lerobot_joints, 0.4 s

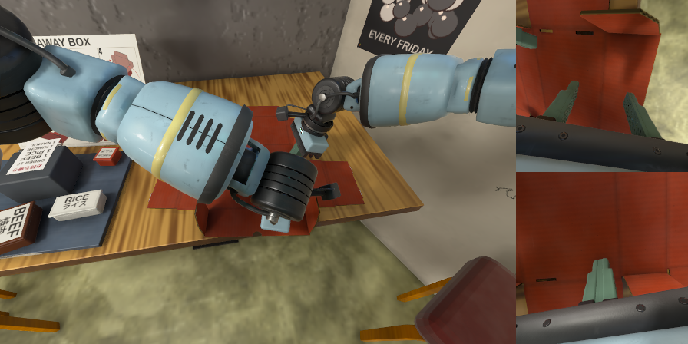R joints 138 20 -125 74 -53 53 -62, 620 -93 35, 1 31 -95, 98 17 6, 0. L joints 140 4 -113 110 -108 70 13, 468 -38 52, 42 -2 -91, -90 15 -42, 65. Torso joints 290. Base. Head 0 50. Camera 226 0 456, 64 0 -77, 0 -100 0
{"right_j1.pos": 137.6, "right_j2.pos": 19.6, "right_j3.pos": -125.1, "right_j4.pos": 74.2, "right_j5.pos": -52.6, "right_j6.pos": 52.7, "right_j7.pos": -62.2, "right_grip.pos": 0, "left_j1.pos": 139.7, "left_j2.pos": 3.6, "left_j3.pos": -113.4, "left_j4.pos": 110.1, "left_j5.pos": -108.3, "left_j6.pos": 70.1, "left_j7.pos": 13.2, "left_grip.pos": 59, "t1.pos": 290.2, "forward.pos": 0.0, "left.pos": 0.0, "turn_left.pos": 0.0, "pan.pos": 0.0, "tilt.pos": 50.1}

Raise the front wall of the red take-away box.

{"right_j1.pos": 136.0, "right_j2.pos": 15.2, "right_j3.pos": -127.3, "right_j4.pos": 71.3, "right_j5.pos": -52.4, "right_j6.pos": 51.6, "right_j7.pos": -51.7, "right_grip.pos": 0, "left_j1.pos": 139.0, "left_j2.pos": -0.7, "left_j3.pos": -111.3, "left_j4.pos": 111.6, "left_j5.pos": -108.1, "left_j6.pos": 75.0, "left_j7.pos": 26.3, "left_grip.pos": 59, "t1.pos": 290.1, "forward.pos": 0.0, "left.pos": 0.0, "turn_left.pos": 0.0, "pan.pos": 0.0, "tilt.pos": 50.1}
